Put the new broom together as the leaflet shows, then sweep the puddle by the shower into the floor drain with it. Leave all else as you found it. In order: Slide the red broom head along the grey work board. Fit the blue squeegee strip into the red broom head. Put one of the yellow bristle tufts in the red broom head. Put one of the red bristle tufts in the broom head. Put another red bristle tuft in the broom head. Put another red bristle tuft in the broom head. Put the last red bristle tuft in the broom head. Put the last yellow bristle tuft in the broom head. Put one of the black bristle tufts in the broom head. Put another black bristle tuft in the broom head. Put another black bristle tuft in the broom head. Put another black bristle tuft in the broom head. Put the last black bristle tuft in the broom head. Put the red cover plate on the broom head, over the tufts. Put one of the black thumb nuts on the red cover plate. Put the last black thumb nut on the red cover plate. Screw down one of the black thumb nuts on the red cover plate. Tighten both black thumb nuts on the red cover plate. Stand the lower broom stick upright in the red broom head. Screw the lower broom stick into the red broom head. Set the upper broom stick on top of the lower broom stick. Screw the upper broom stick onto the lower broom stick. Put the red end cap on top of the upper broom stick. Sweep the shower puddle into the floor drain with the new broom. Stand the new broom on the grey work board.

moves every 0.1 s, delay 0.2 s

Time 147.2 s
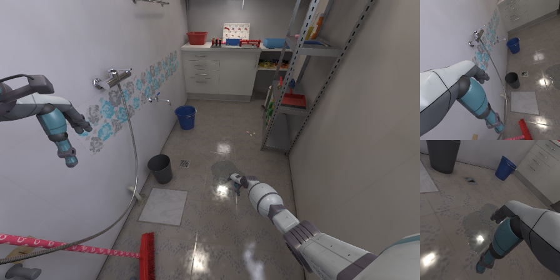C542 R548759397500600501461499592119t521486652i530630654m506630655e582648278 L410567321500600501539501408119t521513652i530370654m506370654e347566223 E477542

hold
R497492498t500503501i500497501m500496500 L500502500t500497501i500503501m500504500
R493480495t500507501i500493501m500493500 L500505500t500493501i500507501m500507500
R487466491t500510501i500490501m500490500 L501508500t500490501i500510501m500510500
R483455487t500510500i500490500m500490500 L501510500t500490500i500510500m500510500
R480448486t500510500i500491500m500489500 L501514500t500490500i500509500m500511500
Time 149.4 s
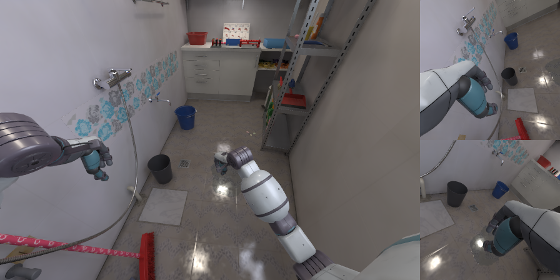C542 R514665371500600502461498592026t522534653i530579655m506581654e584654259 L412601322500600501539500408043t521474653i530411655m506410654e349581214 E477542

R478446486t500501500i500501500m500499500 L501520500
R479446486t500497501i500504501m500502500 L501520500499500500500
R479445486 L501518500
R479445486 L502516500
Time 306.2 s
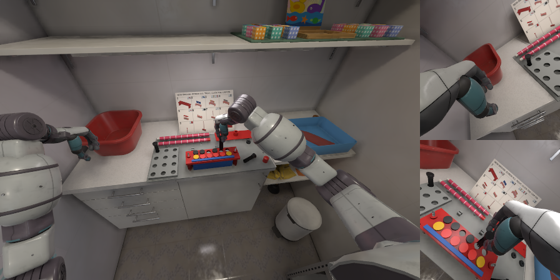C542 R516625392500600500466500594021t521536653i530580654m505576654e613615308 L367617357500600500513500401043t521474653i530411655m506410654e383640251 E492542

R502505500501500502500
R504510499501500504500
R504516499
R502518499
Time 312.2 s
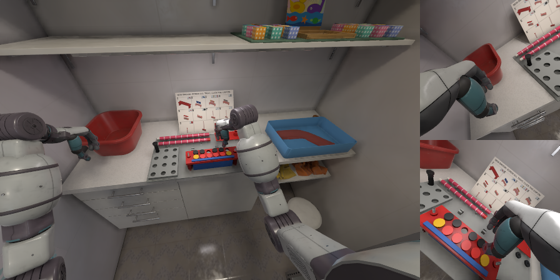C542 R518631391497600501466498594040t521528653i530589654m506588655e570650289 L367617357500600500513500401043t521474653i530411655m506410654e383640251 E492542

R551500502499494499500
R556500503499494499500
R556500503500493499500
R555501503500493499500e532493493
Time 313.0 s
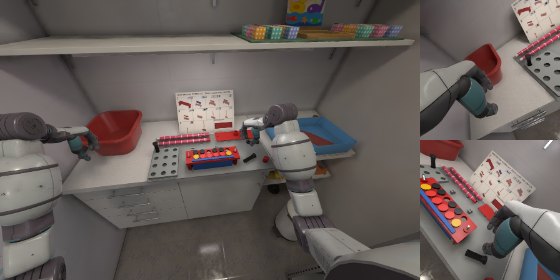C542 R556633393499600500450499587040t521528653i530589654m506588655e592646285 L367617358500600500513500401043t521474653i530411655m506410654e383640252 E492542

R513548500e501512476
R502544499e495512480
R499533500e495509486
R500517500
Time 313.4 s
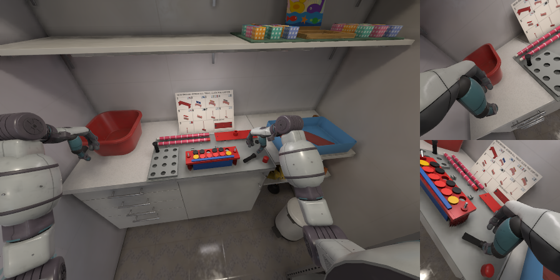C542 R566649393499600499447500585040t521528653i530589654m506588655e598647277 L367617357500600500513500401043t521474653i530411655m506410654e383640251 E492542

R500507500
hold
hold
hold
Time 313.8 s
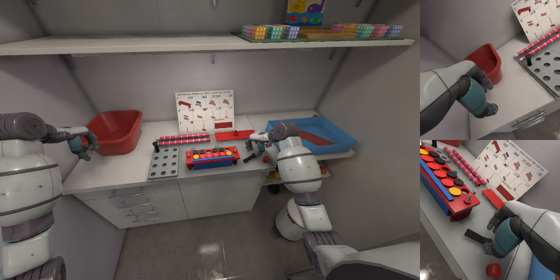C542 R566656393500600500448500585040t521528653i530589654m506588655e597650273 L367617357500600500513500401043t521474653i530411655m506410654e383640252 E492542

R501511499
R502522499
R501526499500499500500
R500519500
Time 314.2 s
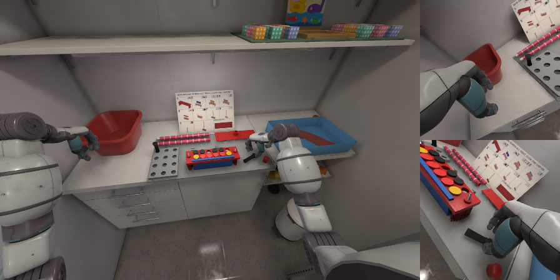C542 R566660393500600499448501585040t521528653i530589654m506588655e597651271 L367617357500600500513500401043t521474653i530411655m506410654e383640251 E492542

R500511500
hold
hold
hold
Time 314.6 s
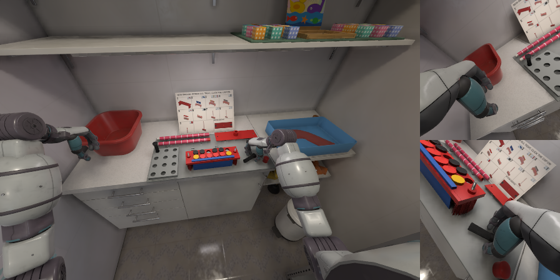C542 R566665393500600500447500585040t521528653i530589654m506588655e597651269 L367617357500600500513500401043t521474653i530411655m506410654e383640251 E492542

hold
Rt500503501i500498501m500496500
Rt500504501i500496501m500494500
Rt500505500i500495500m500494500
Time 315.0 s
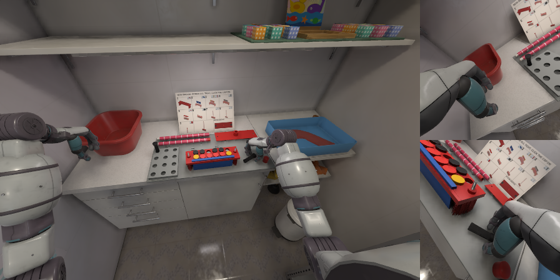C542 R566665393500600500447500585039t521528653i530588655m506587655e597651269 L367617357500600500513500401043t521474653i530411655m506410654e383640251 E492542

Rt500506500i500493500m500494500
Rt500505500i500493500m500494500
Rt500505500i500494500m500494500
Rt500500499i500493500m500499500
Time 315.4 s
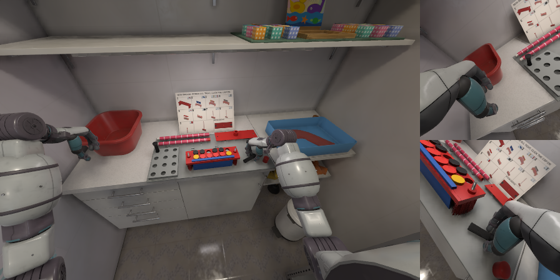C542 R566665393500600500447500585026t521534654i530582655m506580655e597651269 L367617357500600500513500401043t521474653i530411655m506410654e383640251 E492542

Ri500493499m500500499
Rt500503499i500498499m500497498
Rt501513497i500496498m500494498
Rt502522495i499491497m500492498
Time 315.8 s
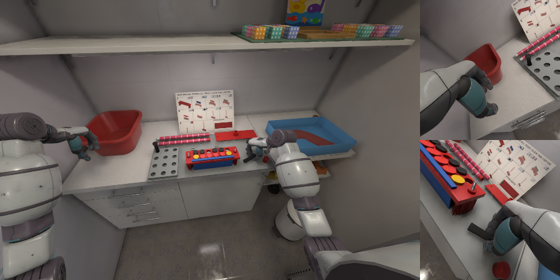C542 R566665393500600500447500585023t521533653i530574655m506578655e597651269 L367617357500600500513500401043t521474653i530411655m506410654e383640251 E492542

Rt502526492i499486495m500491497
Rt502524493
Ri500485495m501490496
hold
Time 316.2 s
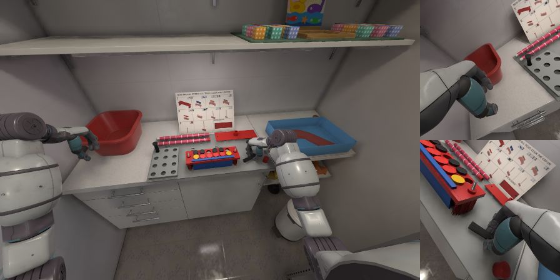C542 R566665393500600500447500585019t522537653i530575655m505577655e597651269 L367617357500600500513500401043t521474653i530411655m506410654e383640251 E492542

hold
hold
hold
R500492500
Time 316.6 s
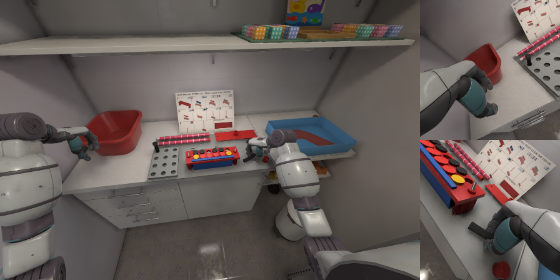C542 R566665393500600500447500585019t522537653i530575654m506577655e597651269 L367617357500600500513500401043t521474653i530411655m506410654e383640251 E492542

R500483500
R500475500502500499500
R500473499503499497500e502497505
R499466498507496495500
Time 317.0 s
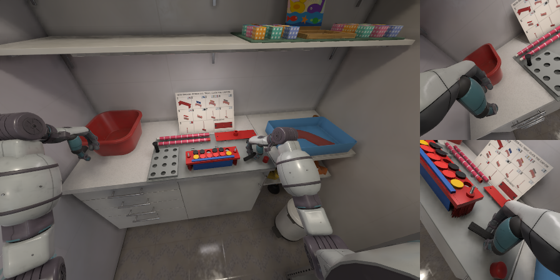C542 R566660393500600501447499585019t522537653i530575654m506577655e598650271 L367617357500600500513500401043t521474653i530411655m506410654e383640251 E492542

R498458498512494492500
R498453497515493490500
R497454497515492490500
R493460497515492490500e510495500
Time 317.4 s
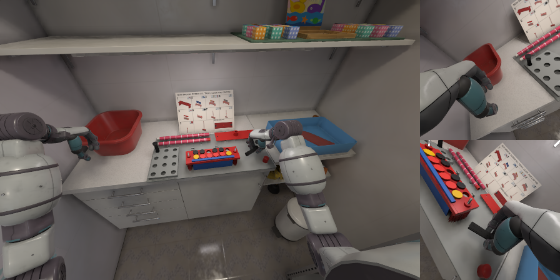C542 R566644393510598516441493580019t522537653i530575654m506577655e601648272 L367617357500600500513500401043t521474653i530411655m506410654e383640251 E492542

R487468497514492490500
R478478496515492490500
R473485495515492490500
R468493494515492490500
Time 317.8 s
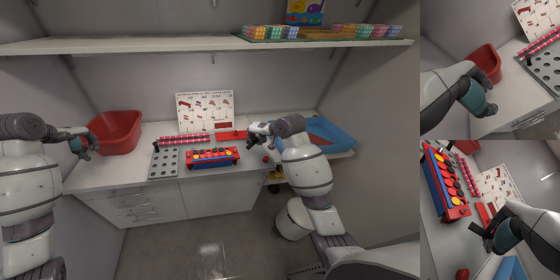C542 R561629393521590537431487571019t522537653i530575654m506577655e605647271 L367617357500600500513500401043t521474653i530411655m506410654e383640251 E492542

R465496494515492490500
R463499495515492490500e491509487
R463500495515492490500e490510487
R463500494515491490500e491509487
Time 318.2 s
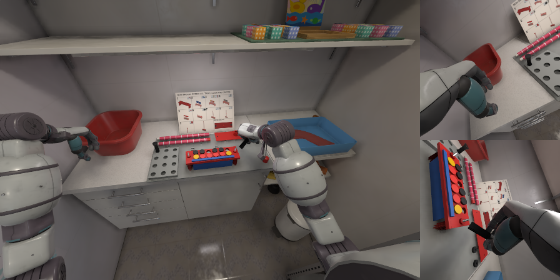C542 R550627391527579555423484561019t522537653i530575654m506577655e604649268 L367617357500600500513500401043t521474653i530411655m506410654e383640252 E492542

R463500494515491490500
R464500495515492490500
R464501495515492490500
R464501495515492490500
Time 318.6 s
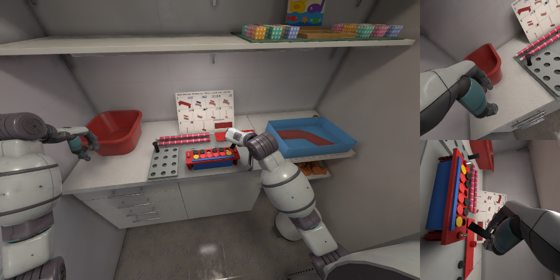C542 R535625390530561573414484549019t522537653i530575654m506577655e600652263 L367617357500600500513500401043t521474653i530411655m506410654e383640251 E492542

R463500495515491490500
R464501495515491490500
R465501496515491490500
R465501496515492490500
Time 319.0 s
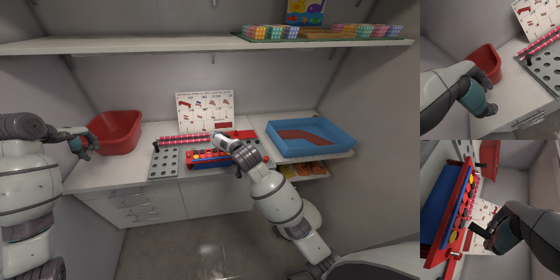C542 R520625389529540587407488536019t522537653i530575654m506577655e597655260 L367617357500600500513500401043t521474653i530411655m506410654e383640251 E492542

R465501496515492490500
R465506496515492490500i499486495m500489495e491505493
R469513497513492491500e492505491
R480519498508495494500e494505489
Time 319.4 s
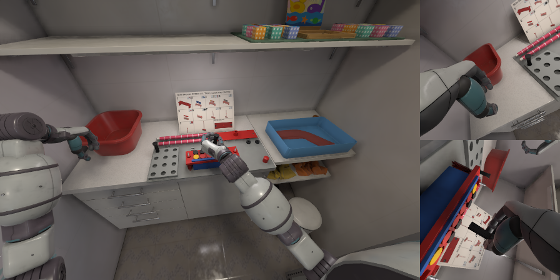C542 R504624387522514597403497523019t522537653i530575654m506577655e593657257 L367617357500600500513500401043t521474653i530411655m506410654e383640251 E492542

R493521499504497498500
R499515499501499500500
hold
R500500500
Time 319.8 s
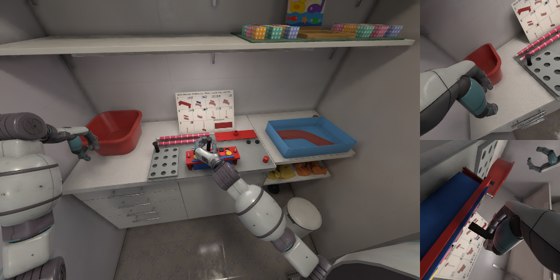C542 R499631387518505598402500518019t522537653i530575654m506577654e591658254 L367617357500600500513500401043t521474653i530411655m506410654e383640251 E492542

hold
hold
R499501501499500497500
R498502502498500495500
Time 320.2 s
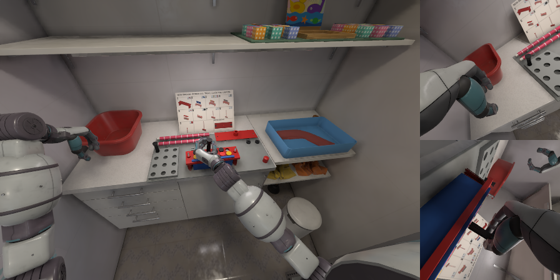C542 R499631387518505598402500518019t522537653i530575654m506577654e591659253 L367617357500600500513500401043t521474653i530411655m506410654e383640251 E492542

R497503502498500494500
R498505502498500495500
R498506501
R499506500t501523493
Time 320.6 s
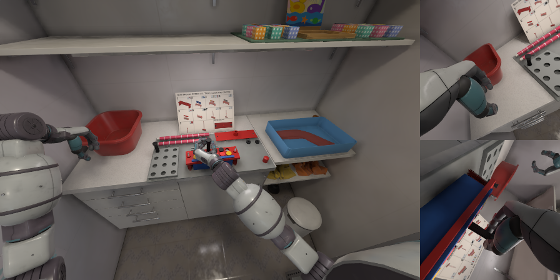C542 R498632387518506598402507518019t522537653i530575654m506577654e592657256 L367617357500600500513500401043t521474653i530411655m506410654e383640251 E492542

R500506500
R501506500
R500504500
hold
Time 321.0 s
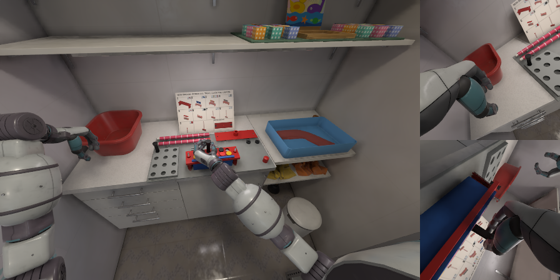C542 R498635388518507598402509518019t522537653i530575654m506577654e592657256 L367617357500600500513500401043t521474653i530411655m506410654e383640251 E492542

hold
hold
R500501500
R501504500
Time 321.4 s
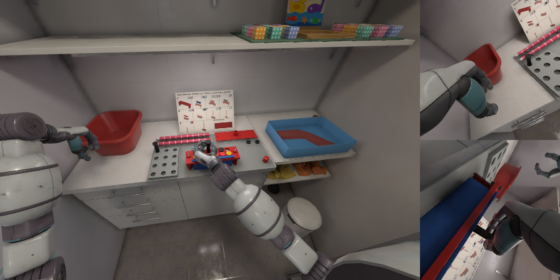C542 R497636387518507598402509518019t522537653i530575654m506577654e592658256 L367617357500600500513500401043t521474653i530411655m506410654e383640251 E492542

R500506500
R500506500
R500506500
R500506500
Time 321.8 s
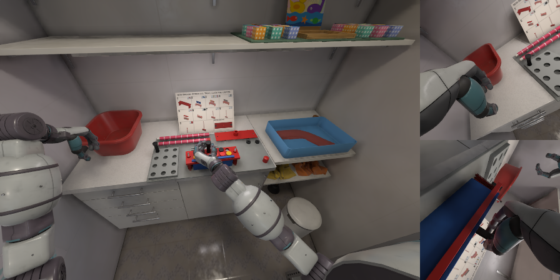C542 R497637388518507598402509518019t522537653i530575654m506577654e592658255 L367617357500600500513500401043t521474653i530411655m506410654e383640251 E492542

R500507500
R500506500
R500506500
R500505500
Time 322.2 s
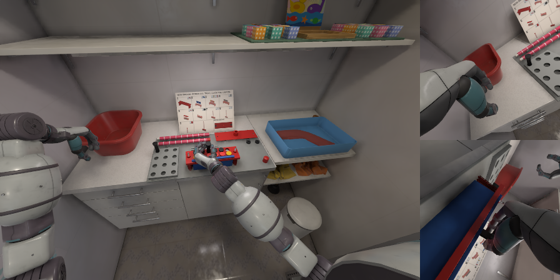C542 R498640388518507598402509518019t522537653i530575654m506577654e591658254 L367617357500600500513500401043t521474653i530411655m506410654e383640251 E492542

R500504500
Rt500523493
hold
hold
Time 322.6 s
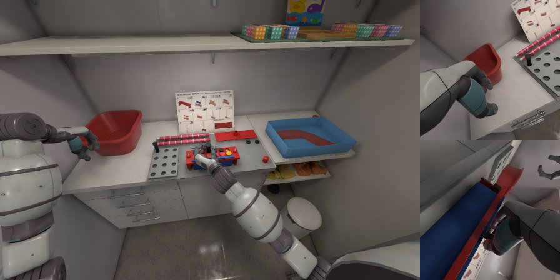C542 R498642388518507598402509518019t522537653i530575654m506577654e591659253 L367617357500600500513500401043t521474653i530411655m506410654e383640251 E492542

Rt500513497i500492498m500494498
R500499500t500501500i500499500m500499500
Rt500499500i500501500m500501500
hold
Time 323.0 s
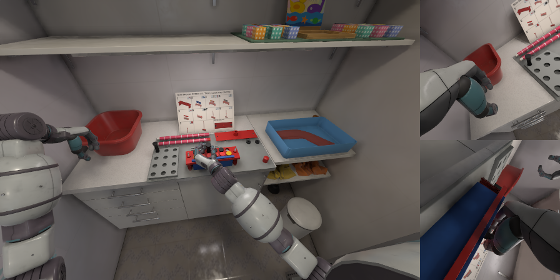C542 R498642388518507598402509518020t521535653i530575655m505577655e591659253 L367617357500600500513500401043t521474653i530411655m506410654e383640251 E492542

Ri500501500m500501500
Rt500500499i500501500
Rt500496500i500505500m500504500
R500497500t500492500i500511500m500510499
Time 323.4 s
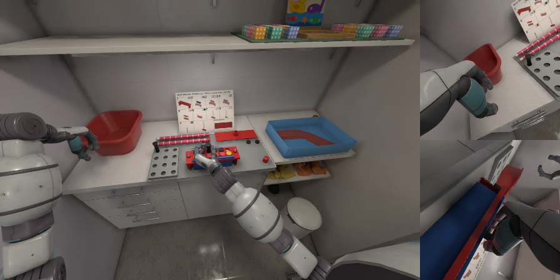C542 R498642388518507598402509518023t521534653i530577655m505579655e591658253 L367617357500600500513500401043t521474653i530411655m506410654e383640251 E492542

R500486498t500492500
R499472496t500497500
R493461496496502502500m500501500
R485458498491503505500
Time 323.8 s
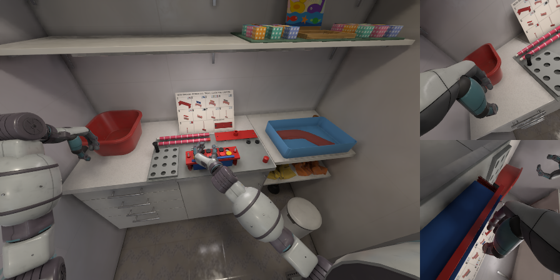C542 R497636387518507598402509518041t521527653i530588655m505588654e592658255 L367617357500600500513500401043t521474653i530411655m506410654e383640251 E492542

R476469501487505507500
R470484504484506508500
R467495506483506509500
R467495507483506509500e450499527
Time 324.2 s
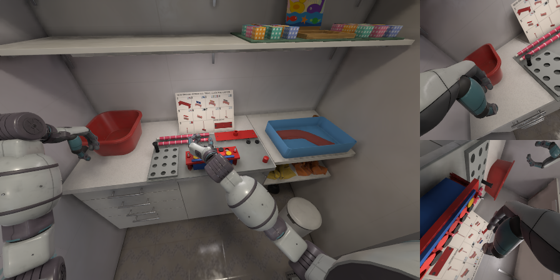C542 R489625387523524594403504523040t521527653i530588655m505588654e580658266 L367617357500600500513500401043t521474653i530411655m506410654e383640251 E492542

R468497506482507509500e463491536
R469497507482507509500e475483545
R470498508482506510500e482479547
R470498508482506510500e484477546
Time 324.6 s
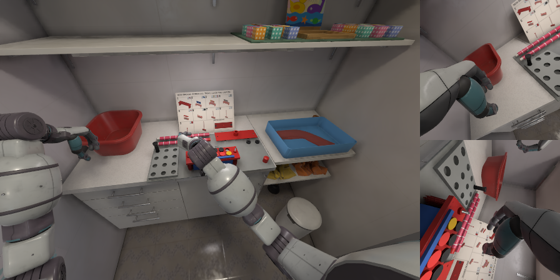C542 R478625389526546585405498530040t521527653i530588655m505588654e566657276 L367617357500600500513500401043t521474653i530411655m506410654e383640252 E492542

R470498508482506509500e484474544
R469498508483506509500e485472543
R469498508483506510500e486471540
R470499508482506510500e487472538
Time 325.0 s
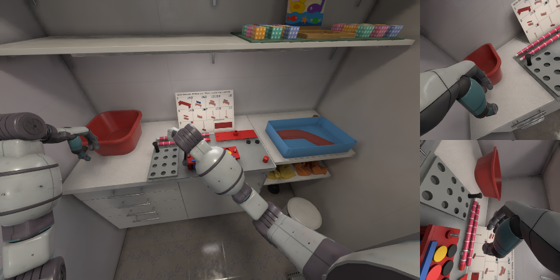C542 R464625392525570567409494540040t521527653i530588655m505588654e557645298 L367617358500600500513500401043t521474653i530411655m506410654e383640252 E492542

R471498509482506510500e487470536
R471498509482506510500e488469534
R471499509483506510500e489469531
R471499509483506510500e489469528
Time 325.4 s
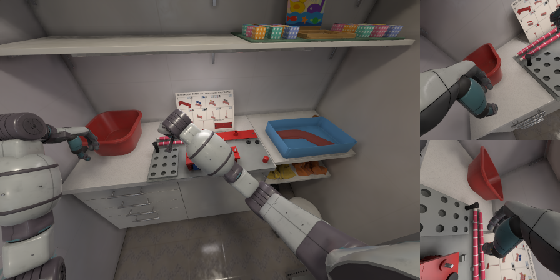C542 R452625394520587545414494550040t521527653i530588655m505588654e552633313 L367617357500600500513500401043t521474653i530411655m506410654e383640251 E492542

R471500509483506510500e485473523
R470500509483506510500e476481514
R467504509482506510500
R463508511483506510500
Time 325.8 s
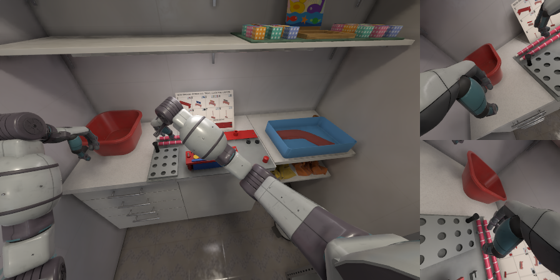C542 R439626397511597521419497559040t521527653i530588655m505588654e545622322 L367617357500600500513500401043t521474653i530411655m506410654e383640251 E492542

R458517513487505508500e467486504
R457527514492503505500e479478512
R464528513e488478513
R475523510e493483510
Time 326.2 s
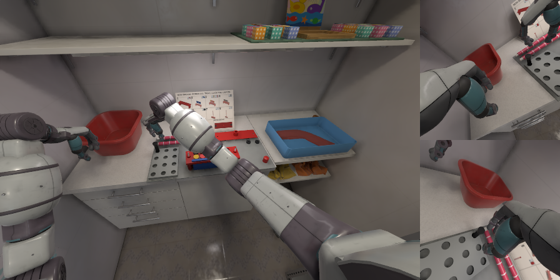C542 R425631400502600501423501564040t521527653i530588655m505588654e534618324 L367617357500600500513500401043t521474653i530411655m506410654e383640252 E492542

R487513505501500501500e498492505
Re501498502
R500501500501500501500
hold
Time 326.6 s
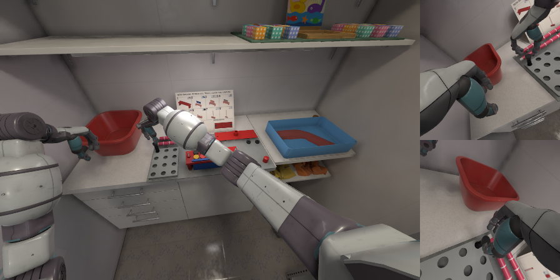C542 R416638403501600500424501565040t521527653i530588655m505588654e529610328 L367617357500600500513500401043t521474653i530411655m506410654e383640251 E492542

hold
R501510502
R502520503500500501500
R502525503
